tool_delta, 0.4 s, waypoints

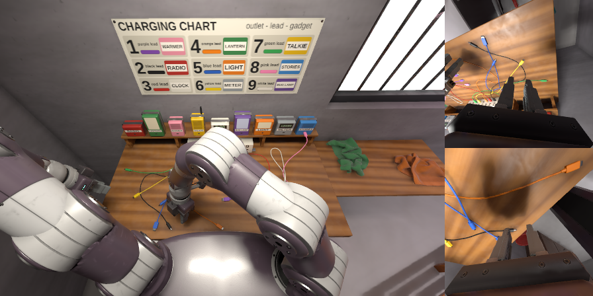R -161 718 228, -15 97 -21, 76 -2 -65, 33. L -418 591 284, 20 95 24, -87 6 48, 23. Base. Head 0 52. Camera 1618, 0 79 61, 100 0 0

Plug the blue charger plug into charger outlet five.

R434422551491500458500 L500499499500500500500 B500500500
